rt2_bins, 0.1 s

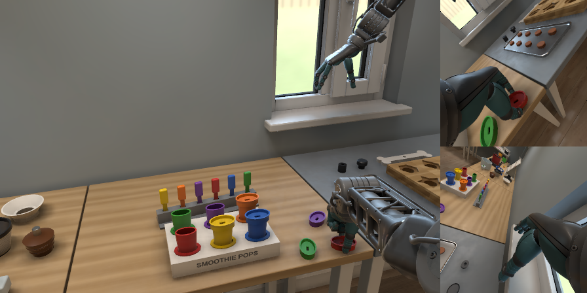R 355 -379 293, 0 0 -100, 91 42 0, 96, tips 15 -12 123, 21 106 124, 4 106 125, -13 107 122. L 251 87 18, 0 1 -100, -28 96 1, 21, tips 15 -20 124, 15 -70 125, 7 -44 74, -10 -40 65. Base. Camera 235 801 568, 40 -83 -40, -91 -42 -4

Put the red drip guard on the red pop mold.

0 128 128 128 128 128 128 0 128 128 128 128 128 128 128 128 128 128 128 128 129 128 140 128 128 128 240 128 128 128 128 128 128 128 128 128 128 128 128 128 128 128
